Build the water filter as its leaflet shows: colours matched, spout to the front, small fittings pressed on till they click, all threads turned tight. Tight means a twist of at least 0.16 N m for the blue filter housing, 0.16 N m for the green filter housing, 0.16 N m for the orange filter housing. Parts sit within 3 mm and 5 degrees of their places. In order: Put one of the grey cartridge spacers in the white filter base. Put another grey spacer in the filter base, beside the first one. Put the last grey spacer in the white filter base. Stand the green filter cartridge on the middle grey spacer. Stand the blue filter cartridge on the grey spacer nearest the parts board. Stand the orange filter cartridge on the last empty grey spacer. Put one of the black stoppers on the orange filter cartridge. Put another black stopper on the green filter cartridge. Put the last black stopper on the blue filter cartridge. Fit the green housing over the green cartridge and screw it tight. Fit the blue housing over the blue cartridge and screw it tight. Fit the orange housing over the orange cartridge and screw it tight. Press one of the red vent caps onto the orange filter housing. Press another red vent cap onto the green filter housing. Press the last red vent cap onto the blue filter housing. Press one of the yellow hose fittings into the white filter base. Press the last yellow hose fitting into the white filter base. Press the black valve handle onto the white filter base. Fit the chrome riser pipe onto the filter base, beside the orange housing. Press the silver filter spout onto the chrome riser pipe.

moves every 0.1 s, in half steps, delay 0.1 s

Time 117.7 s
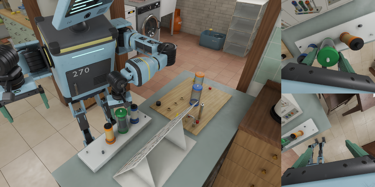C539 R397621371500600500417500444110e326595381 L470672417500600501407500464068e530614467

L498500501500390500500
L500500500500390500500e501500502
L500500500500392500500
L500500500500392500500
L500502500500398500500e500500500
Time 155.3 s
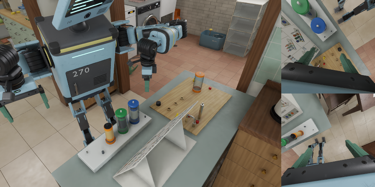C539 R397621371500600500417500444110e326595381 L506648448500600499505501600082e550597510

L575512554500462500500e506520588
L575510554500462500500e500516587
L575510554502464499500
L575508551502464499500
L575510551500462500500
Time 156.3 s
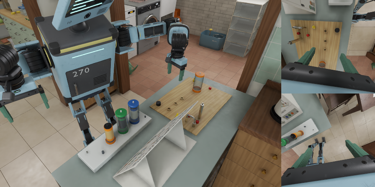C539 R397621371500600500417500444110e326595381 L547653476500600500440500580082e547608552

L575510554500462500500
L575510554501464497500
L575510551501464497500
L573510552500462500500
L575508554500462500500
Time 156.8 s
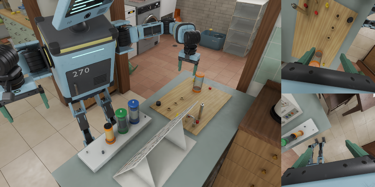C539 R397621371500600500417500444110e326595381 L567656490500600499416500555082e543611563

L575510554500464500500
L575510551502464499500
L575512551502462499500
L572518550500464500500
L553526539499472498500
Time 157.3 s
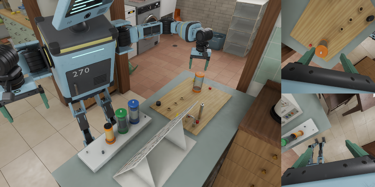C539 R397621371500600500417500444110e326595381 L587659504499600499403499522082e541612566

L529534522501482497500
L513524508502492499500
hold
hold
hold
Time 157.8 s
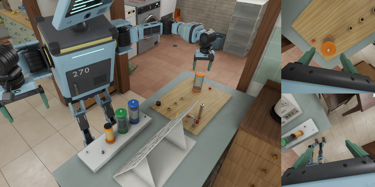C539 R397621371500600500417500444110e326595381 L593664508500600499401500511082e541612566

L498526501
L499550503500498500500
L499558503
L498552501
L497540499
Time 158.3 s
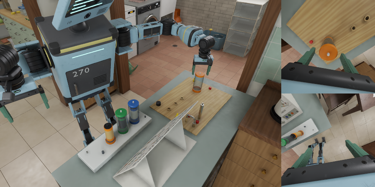C539 R397621371500600500417500444110e326595381 L593674509500600500401500510082e541613566

L500528500
L500514500
L500504500
hold
L500500500499500498465
hold
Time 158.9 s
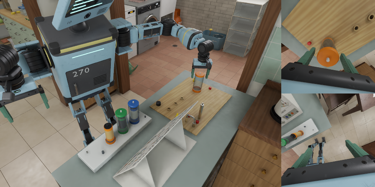C539 R397621371500600500417500444110e326595381 L593679509500600499401500510082e541613566

L500500500500500500500
hold
hold
hold
L499472498500498500500
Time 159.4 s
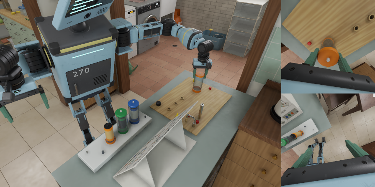C539 R397621371500600500417500444110e326595381 L593679509500600499401500510059e541613566

L493446493500496500500
L469436475500488500500
L443442454500480500500
L427452441500476500500
L420462435500474500500
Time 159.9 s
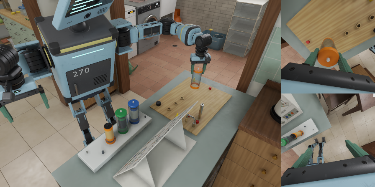C539 R397621371500600500417500444110e326595381 L585666502501600499400501499059e540612567

L418468435499474503500
L418470435499474503500
L418470435498474501500
L419468434500474500500
L419468434500474500500e524486453
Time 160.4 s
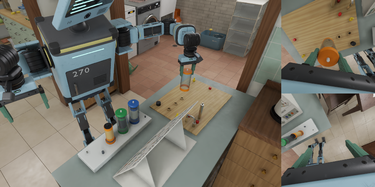C539 R397621371500600500417500444110e326595381 L563657485500600499403500476059e543612561

L420468435501474502500
L420468435498474501500
L419470437498474501500
L419468437500474500500
L419468434501474502500
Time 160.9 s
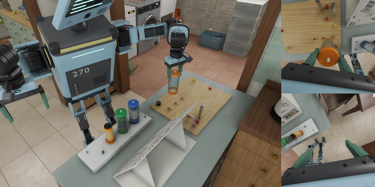C539 R397621371500600500417500444110e326595381 L541649468501600500412500453059e549608546

L419468434499474503500e511472416
L419468434498472501500e505468415
L420468435500472500500e499466409
L418468435500474500500
L418468435500474500500
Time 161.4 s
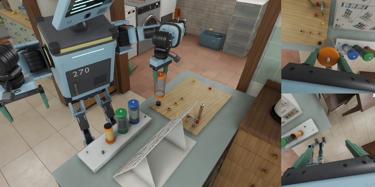C539 R397621371500600500417500444110e326595381 L519640451500600500426500433059e551600522

L419468434498474501500
L420468435498474501500
L420468435498474501500e462462408
L419468434500474500500e455458412
L418468435500474500500
